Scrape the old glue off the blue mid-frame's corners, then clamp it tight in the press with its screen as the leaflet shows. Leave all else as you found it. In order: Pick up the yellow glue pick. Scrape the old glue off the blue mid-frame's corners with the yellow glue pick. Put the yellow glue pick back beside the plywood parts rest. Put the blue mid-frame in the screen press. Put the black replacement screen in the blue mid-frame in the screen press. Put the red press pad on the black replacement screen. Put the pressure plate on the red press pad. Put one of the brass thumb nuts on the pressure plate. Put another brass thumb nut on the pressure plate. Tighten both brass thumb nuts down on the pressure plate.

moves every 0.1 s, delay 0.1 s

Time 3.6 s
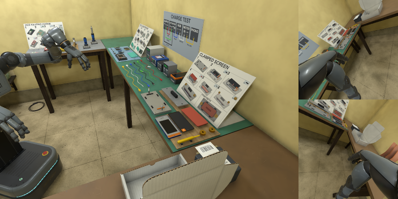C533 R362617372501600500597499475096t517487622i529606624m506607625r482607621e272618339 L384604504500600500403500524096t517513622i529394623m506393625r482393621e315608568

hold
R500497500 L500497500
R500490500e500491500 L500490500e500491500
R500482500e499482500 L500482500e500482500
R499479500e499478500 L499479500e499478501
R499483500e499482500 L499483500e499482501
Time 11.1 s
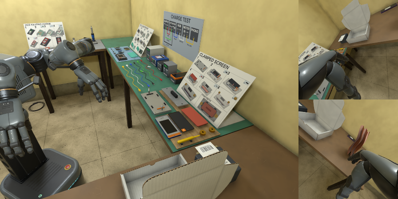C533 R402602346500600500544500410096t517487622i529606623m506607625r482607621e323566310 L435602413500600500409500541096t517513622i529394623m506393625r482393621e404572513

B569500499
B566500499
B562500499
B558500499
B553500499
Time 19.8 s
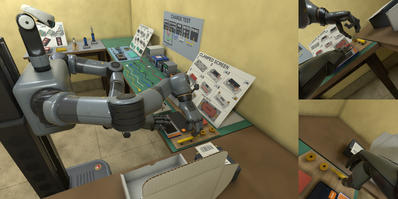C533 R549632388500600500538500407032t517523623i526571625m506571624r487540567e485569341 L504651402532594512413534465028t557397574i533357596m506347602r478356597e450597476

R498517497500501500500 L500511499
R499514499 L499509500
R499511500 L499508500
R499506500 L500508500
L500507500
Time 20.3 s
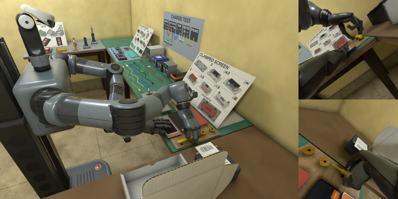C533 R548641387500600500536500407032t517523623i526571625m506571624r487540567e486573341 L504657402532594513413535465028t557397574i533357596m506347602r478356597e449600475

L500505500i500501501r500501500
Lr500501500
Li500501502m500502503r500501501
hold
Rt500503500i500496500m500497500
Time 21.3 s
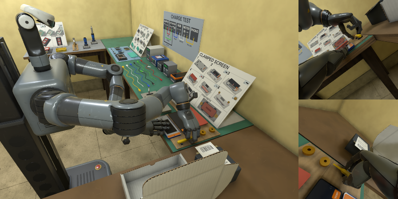C533 R548642387500600500536500407021t517528623i525564625m506566624r487540567e486573341 L503658402534593513413536465030t557397574i533357596m506345600r478355596e449601474

Rt500504500i499493499m500495500 L492503497i500502502e500500499
Rt500504500i499493499m500495500 L492503497i500501501m500503503e501498497
Rt500504500i499494500m500495500 L493503497i500502502r500501501e500501498
Rt500499500i500500499m500495500 Li500502501m500503503e500501499
Rt500499500i500500499m500495500 L497503499i500501500m500504504
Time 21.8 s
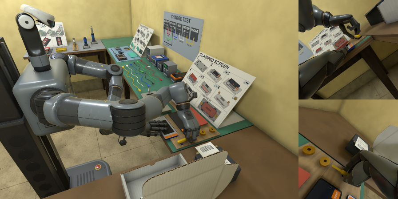C533 R548642387500600500536500407010t517532624i524556625m506558625r487540567e486573341 L499658400534593513414536465029t557397574i533357597m506346600r478355597e449601473

Rt502516495i499491497m500494497r500500499 Li500501499m500504504r500502501
R500499501t504531488i499483494m500489493r500500497 Li500501499r500502502
R500490501t505540480i498478491m500484490 Li500501499m500504504
R500481500i498478489r500500497 Li500500498m500504505r500502502
R500478499499497500500i498477489r500500497 Li500499497m500505505
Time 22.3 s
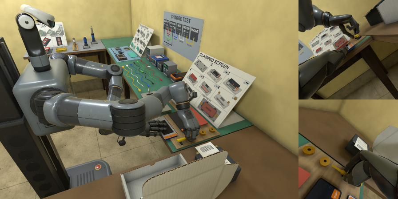C533 R548641387500600500536500407006t517534623i524555625m506556624r487540565e485573341 L499658400534593513414536465028t557397574i533358597m506347601r478356597e449600473

R499482499498493501500t506537481m500483490r500500497 Li500498495
R498490500497489501500r500500497e496491495 Li500498495m500504505r500502503
R497495501496485500500t506529485m500487493r500500497 Li500497494
R497498500495482499500 Li500500501m500505506r500502503
R496499500495482500500t506527485r500501498 L500503500i500500502r500502502
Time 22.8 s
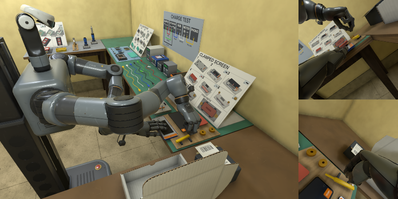C533 R547632387500600496551496414000t516545620i524550624m506550621r487540560e483568338 L499658400534593513413536465030t557397574i534355592m506346601r478356597e449601473

R496499500495482500500t506528484m500488493r500501498 Li500502504
R497498500495482500500 Li500502503
R497498500495482500500r500501499
R496499500495482500500r500502499
R496499500495482500500t505521488i499485493m500491495r500501498 Li500501501
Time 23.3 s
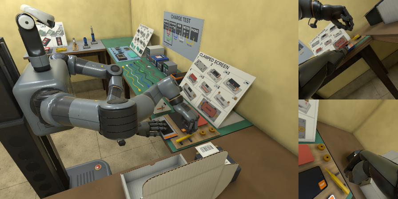C533 R545631387504599486577488437000t516545620i524551624m506549622r487541557e480567332 L499658400534593513414536465029t557397574i533356596m506347601r478356597e449601473

R496498500495482500500t503514493i499489496m500495498r500501498e491495487 Lm500506506
R496498500495482500500t502507497i499493498m500499500r500501498e491494488
R496498500495482500500t501499499i500497499m500502501r500501498
R496499499495482500500t500494501i500501500m500505502r500501499
R497499499495482500500r500500502
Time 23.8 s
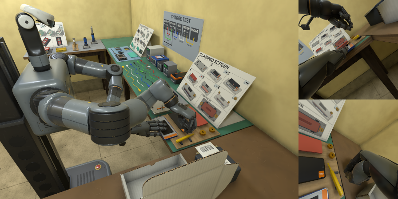C533 R542630387510597479593483468000t516543621i524551625m506551623r486543554e476565326 L499658400534593513414537465029t557397574i533357596m506347601r478356597e449600473

R496499500495482500500r500499504
R496499500495482500500t501505498i500497499m500497499r500498505 Li500501501
R496499499495482500500t500494502i500501501m500500501r500497511
R496499499495482500500t500497502m500498501
R496499500496481501500 Li500501501
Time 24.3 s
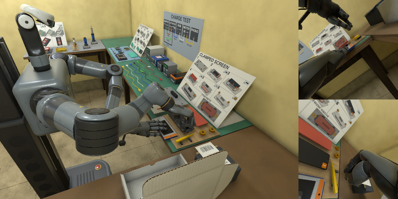C533 R540629387518595474598481499000t516540621i524551624m506553624r487542559e470565318 L499658400534593513414537465029t557397574i533357596m506347601r478356597e449600473

R496499500496482501500t500501501m500498500
R496498500495482500500t501503500i500499499
R497498499495482500500t501503500 Lr500501502
R496499499495482500500t501504500 Lm500506507
R497499499496485500500i500499500m500499500 Li500502501
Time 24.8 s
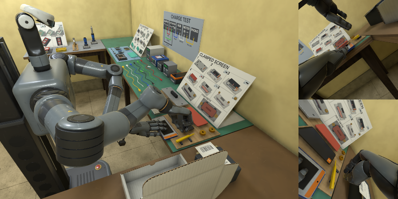C533 R538628386528592473591484537000t516538623i524552625m506552625r487540567e463564312 L499658400534593513414537465029t557397574i533357596m506347601r478356597e449600473

R499499500498492500500t500504501 Lr500504504
R500500500t502512495i499492497m500493496r500500498 Li500502502r501504505
Rt504526488i499485493m500487492r500500497 Li500499500r500503503
R500500500500500500500t503517493i499490496m500492496r500500497 L500500500500500500500r500502502
Rt503521491i499489495m500492495r500500497 Li500501501r500503503
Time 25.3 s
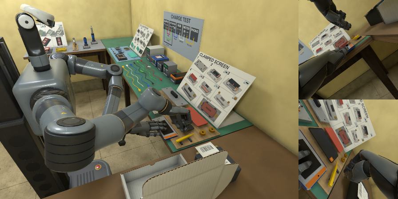C533 R537627386532591473585485550000t516542623i524551625m506550624r487540566e460564309 L499658400534593513414537465028t557397574i533358596m506347602r478356598e449600473

R501500500t502512495i499493497m500496498r500500497 Li500501501r500501500
Rt501504498i500497499m500500499r500500497 Lm500504504r500500499
Rt500500499i500499500m500502501r500500497 Li500499499r500499498
Rt500500499i500499500r500500497 Lr500498498
R500501500501504500500t500499500i500501500m500503501r500500499 L500500500m500503503
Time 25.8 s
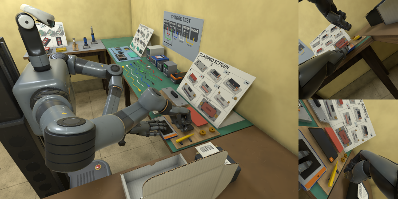C533 R537627386532591473585485551000t516542623i524552625m506550624r487540561e460564309 L499657400535593514414538465027t557397574i533358597m506349603r478357598e449600472

R501501501502509501500t500492500i501510501m500509501r500500503 L501498501499500503500m500503502
R502501502503515501500t500485501i501510500m500515501r500499506 L502499501499501504500m500502502
R503502502504520501500t500485501i501515500m500515501r500500506 L502502501499501503500m500501501
R503503502505523501500m500510500r500500504 L502505500499501502500m500502502
R504503502506525501500r500501502 L501507500499500502500m500502502
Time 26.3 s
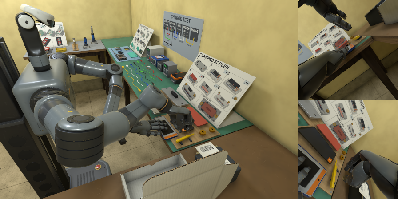C533 R538628387526592472592485535014t516531623i525561625m506562625r487539564e465565313 L499657400533594513413535466028t557397574i533357596m506349603r478356597e449600473

R504503502506525502500i500502500 L500507500
R504503501505525502500e518500520
R504503501505525502500t501501500i500499499e517500521 Li500501502r500501502
R504503502505525501500e516501521 L500505501i500502502
R503503502505525501500 Li500502503r500502502
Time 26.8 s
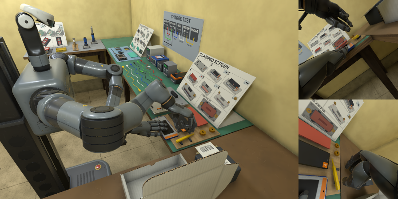C533 R539630387510596474598486488028t516524623i526569625m506569625r487540567e474566323 L500658400533594513413535466030t557397574i533356595m506346599r478355595e449600473

R503503501505525502500 Li500501501m500505506r500501501
R504504501506525502500 Li500502503r500501501
R504503501506525502500 Lm500505507r500502502
R503503501505524502500 Li500502502m500506507
R503503501504522502500e508501515 Lr500503503
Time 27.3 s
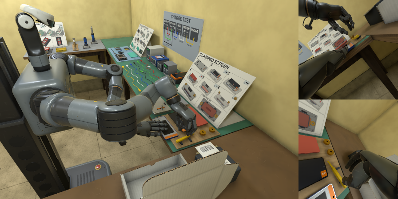C533 R540632388497599483582493443026t517526623i525568624m506569625r487540567e481568332 L500658400533593513413536466030t557397574i533356595m506346599r478354595e449601473

R503503500504518501500 Li500503502m500507507
R503502500503513501500 Li500503502m500505506r500503503
R502502500501508501500 Li500501501m500506506
Li500501500
Li500501500m500505506r500503503
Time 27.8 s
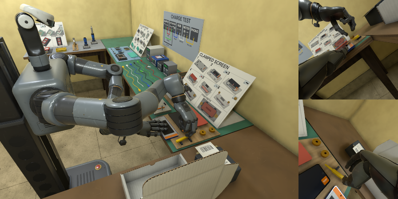C533 R541633388490599493558500418026t517526623i525568624m506569625r487540567e484569337 L500658400534593513413536466029t557397574i533357597m506347601r478356597e449600473

R500500500 Li500501500m500506506
Li500501499r500503504
Li500500498m500505506
Li500499497m500506506
Li500499496r500502503
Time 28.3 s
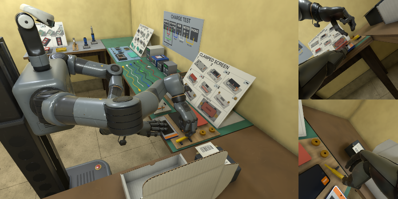C533 R541633388490599493557500418026t517526623i525568624m506569625r487540567e484569338 L500658400534593513413536466029t557397574i533357597m506347601r478356597e449600473

Li500499496
Li500498494m500506507r500501502
Li500500498
R501506500501501500500 Li500502504m500507508r500503503
R501515501 Li500502504r500502502
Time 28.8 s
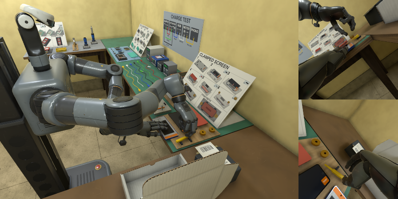C533 R541633388490599493557500418026t517526623i525568624m506569625r487540567e484569338 L500658400533593513413536466030t557397574i534355591m506346600r478355597e449600473

R500519501500501499500 Li500502504r500503503
R500518501500501499500 Lm500507508r500502501
R501515501 Li500502503m500507508
R501512500 Li500501502r500501500
R501508500 Lm500506506r500501500
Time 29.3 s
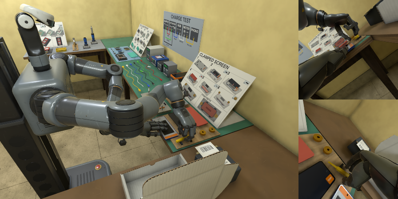C533 R541641389490599494556500417026t517526623i525568624m506569625r487540567e485572338 L500658400534593513413536466029t557397574i533357596m506347601r478356598e449600473

Lr500501500
Li500500501r500501499
Lm500507507r500500498
Lr500499497
Li500500501r500499496
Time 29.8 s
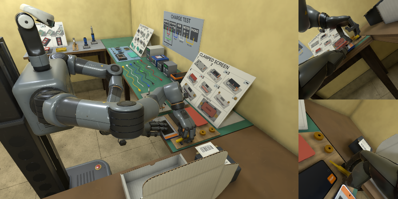C533 R541643389490599494556500417026t517526623i525568624m506569625r487540567e485573338 L500658400534593513413536466029t557397574i533356596m506347601r478356598e449600473

Li500501501r500498495
R501501500 Lm500508508r500498494
Lr500499498
Lr500499501
Li500502502m500508509r500499501
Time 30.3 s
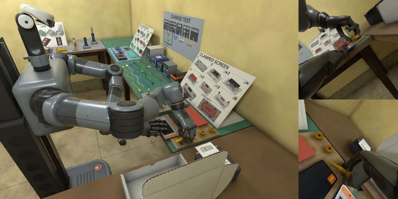C533 R541643389491599494556500417026t517526623i525568624m506569625r487540567e485573338 L500658400534593513413536466029t557397574i533357596m506347600r478353592e449600473

Li500501500r500502504
Rt500503500i500498500m500496499 Li500502501r500503504
R501500500500501500500t500505500i500496500m500494499 Li500500499
Rm500495500 Li500501500m500509509
R501501501500500500500t500504500i500496500m500496500 Li500501500
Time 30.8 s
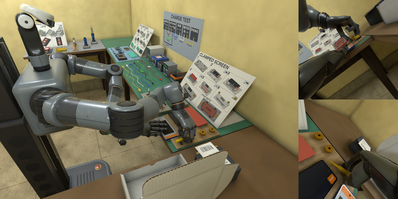C533 R541643389491599494556500417024t517527623i525567624m506567624r487540567e485573338 L500658400534593513413536466029t557397574i533357597m506347601r478355596e449600473

Rt500504500i500496500m500496500 Li500500498
Rt500504500i500496500m500495500 Li500500498
Rt500504500i500496500m500495500 Li500499497
Rt500504500i500496500m500495500 Li500498496
Rt500499500i500496500m500501500 Li500498495
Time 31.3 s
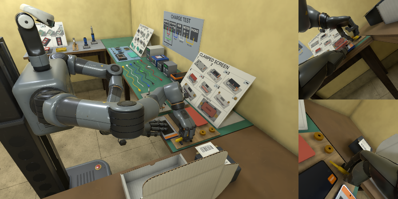C533 R542643389491599494556500417010t517533624i525560624m506559625r487540567e485573339 L500658400534593513413536466029t557397574i533357597m506347601r478355596e449600473

Rt501509497i500497499m500496498 Li500497494r500501501
R500499500t502524491i499491496m500489494r500500497 L500505500i500497494
R500494500t505536483i499484493m500482491 Li500501502
R501490499500501500500t505536481i499482492m500481490r500500497 Li500502504
R502493497501504498500t505536481i498481492r500500497
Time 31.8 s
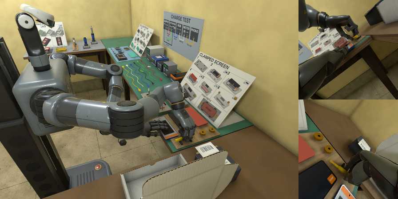C533 R541642389491599494556500417006t517536623i525559624m506558624r487540564e485573338 L500658400533593513413536466031t557397574i534354591m506346600r478355596e449600473

R503498496502507497500r500500497 Li500502503m500510510r500502502
R504501495502508497500t505535482r500500497
R504501495502508497500r500500497e499497499
R504501495502508496500
R504500496501507496500r500501498 Li500501501m500510510r500502502
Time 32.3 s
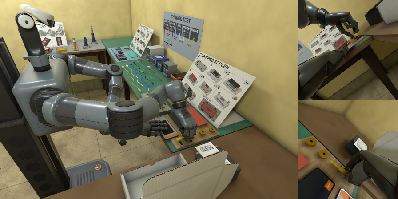C533 R543640387495600498546500411005t516537623i525559624m506558625r487540560e484572338 L500658400533593513413536466029t557397574i533356596m506347601r478356596e449600473

R504502497501506497500
R503503497501505498500 Li500502502r500502503
R502505498501503499500r500501498
R501506499
Lm500510510
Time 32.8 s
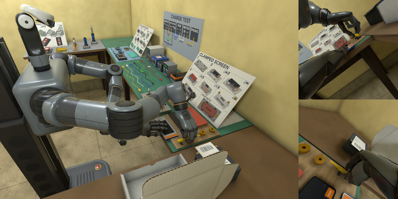C533 R544641385500600500536500407005t516537623i525559624m506558625r487542558e484573337 L500658400534593513413536466029t557397574i533357596m506347601r478356597e449600473

Lr500501501
hold
hold
R501501500t504525489i499486495m500486493 Lr500502502
R501502500t501508498i500496499m500496499
R500502500500501500500t500499500i500501500m500501500
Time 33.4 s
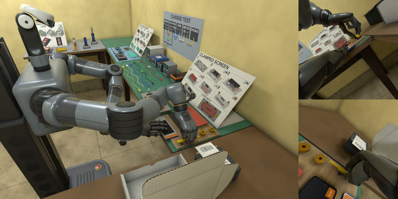C533 R544642385500600500536500407005t516537623i525559625m506558625r486542556e484573337 L500658400534593513413536466029t557397574i533357596m506347601r478356597e449600473

Rt500499500i500501500m500501500
Rt500499499i500502499m500502499 Li500502502
R501501501t500498500i500502500m500502500
R504500502t500493500i501506500m500506500r500499502
R507499503t500489500i501509500m500509499r500499505
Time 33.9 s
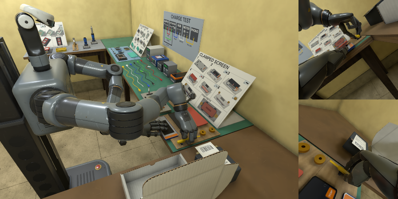C533 R544642385500600500536500407011t517534623i525562624m506561625r486542556e484573338 L500658400534593513413536466028t557397574i533357596m506347601r478356597e449600473

R509499504500501500500t500492500i501506500m500507499r500499505 Li500502503
R508501504t500496500i500502500m500503500r500499506 Lm500510511
Rr500499505
R502501501r500500504 Li500502502
Rr500500503 Li500501501
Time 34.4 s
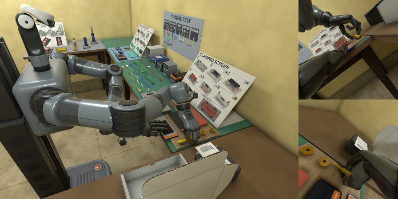C533 R548642387500600500535500406028t517525623i525569625m506569624r487540564e486574340 L500658400534593513413536466028t557397574i533357597m506347602r478356597e449600473

Lm500511511r500501501
Li500502502
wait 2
R500501498500501500500t500504500i500495500m500495500 Lm500511510
hold
Ri500495500m500495500 Lm500510509
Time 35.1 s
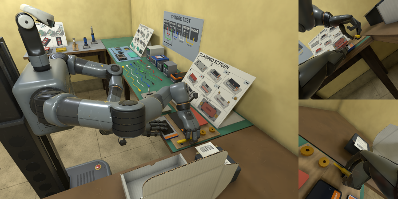C533 R548642387500600500534500406024t517526623i525566625m506566625r487540567e486574340 L500658400534593513413536466028t557397574i533358597m506347602r478356597e449600473

R501501499t500503500i500495500m500495500 Li500501501m500509509
Rt500503500i500495500m500495500
R501501500499501500500t500503500i500495500m500495500
Rt500503500i500495500m500495500
R500500500500499500500t500503500i500495500m500495500 Lr500501501
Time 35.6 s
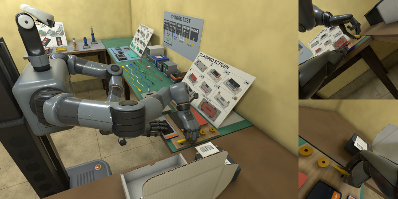C533 R548642386500600500533500406013t517530623i525559625m506559625r487540567e486574340 L500658400534593513413536466028t557397574i533357596m506347601r478356597e449600473

R500500500t500499501i499494500m500500499
R501499500500500500500t501507498i500496498m500496498
R501491500t503523492i499490496m500490495r500500497
R500482500t505536483i499485492m500484491
R500480500500497500500t505537481i499482491m500483490r500500497 Li500502502r500501502
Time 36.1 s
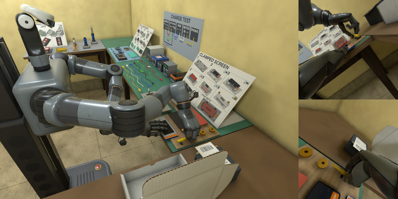C533 R548640386500600500534500406007t517532623i524555625m506556624r487540566e485573340 L500658400534593513413536466029t557397574i533357596m506347601r478356597e449600473

R499483500498494501500t505537482i498480491m500482491r500500497
R498489500497490501500t505536482m500482490r500500497
R498495501496486500500r500500497 Li500502503r501500500
R498499500495483500500i498480490r500500497e495494492
R497499500495482500500
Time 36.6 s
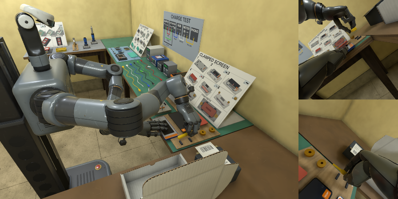C533 R547633386501600495550495414005t517534623i524556625m506555624r487540561e484570337 L500658400534593513413536466029t557397574i533357596m506347601r478355597e449600473

R497499500495482500500r500501497 Lm500510510
R497499500495483500500 Li500501502
R497499500495483500500
R497499501496482500500r500501499 Li500502502
R497499500496483500500 Li499503503
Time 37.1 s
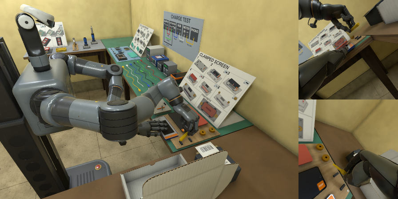C533 R545631386504599486575488436005t517534623i524555625m506555624r487541557e481568332 L500658400534593513413536466029t557397574i533357596m506347601r478355596e449601473

R496500499495483500500 Lr500501501
R496500500495482500500 Li500502502
R497499500495482500500e491494489
R497498500495483500500 Lr500502502
R497498500495483500500
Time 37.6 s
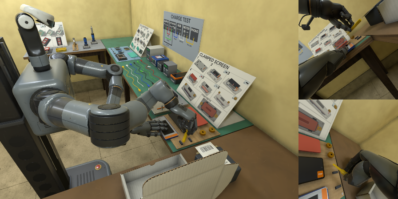C533 R543631386510597479592483465005t516534623i524555625m506555624r487542557e476567326 L500658400534593513413536466028t557397574i533357596m506347601r478355597e449601473

R497499500496483500500
R497499500496483500500
R496499500495482501500
R496499499495482501500
R497499499495483500500
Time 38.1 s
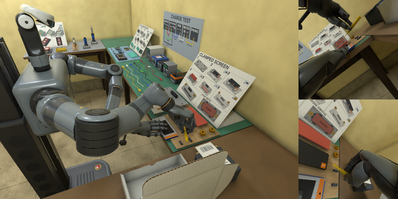C533 R541630386517595475598481495005t516534623i524555625m506555624r487542557e471566319 L500658400534593513413536466028t557397574i533357596m506347601r478356597e449600473

R497499500495483500500
R497499500496482500500
R496499499496482500500 Lm500510510
R496499499495483500500
R496500500495483500500
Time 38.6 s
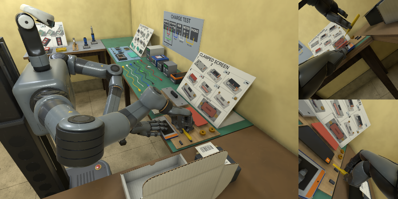C533 R538628385527592473593482532005t516534623i524555625m506555624r487542557e464565312 L500658400534593513413536466028t557397574i533357596m506347601r478356597e449600473

R497499499495483500500
R497499499495482501500
R497499499495482501500
R496499499496483500500
R496499499496483500500
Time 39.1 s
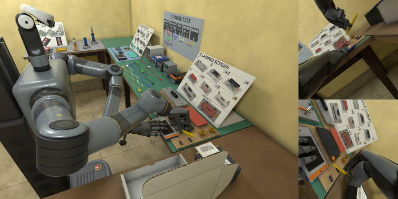C533 R536627385536590474577487562005t516534623i524555625m506555624r487542557e457564308 L500658400534593513413536466028t557397574i533357596m506347601r478356597e449600473

R497499499495482501500
R497499500495482501500
R497499500495483500500
R496499499495482500500
R496499499495482501500
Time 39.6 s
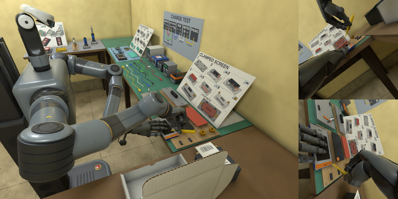C533 R534627385544588479553494585005t516534623i524555625m506555624r487542557e451563304 L500658400534593513413536466028t557397574i533357596m506347601r478356597e449600473

R496501500496483501500
R497503501496485500500
R498507502497487500500
R498511503498488501500
R498514505499489501500
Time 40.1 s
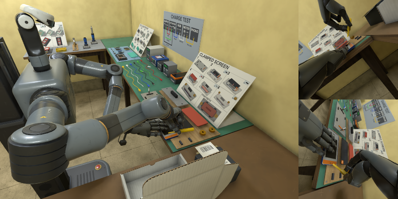C533 R533628386549586487527500596005t516534623i524555625m506555624r487542557e449563303 L500658400534593513413536466028t557397574i533357596m506347601r478356597e449600473

R498515505500489501500
R498514504500491500500
R499511503500494500500
hold
R500502501500499500500
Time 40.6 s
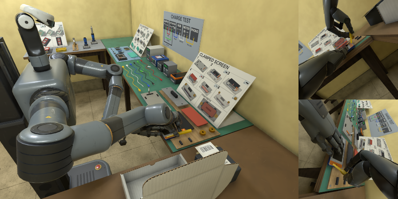C533 R532634388550586494512500599005t516534623i524555625m506555624r487542557e451563304 L500658400534593513413536466028t557397574i533357596m506347601r478356597e449600473

hold
hold
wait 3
R502503499500500501500
R503505498 Lr500501501
R504506498
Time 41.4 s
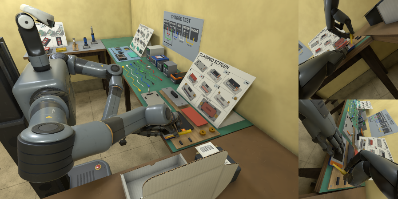C533 R532635388550587494511500599005t516534623i524555625m506555624r487542557e451563304 L500658400534593513413536466028t557397574i533357596m506347601r478356597e449600473

R504506498
hold
R501502500
hold
Rm500481489r500501500
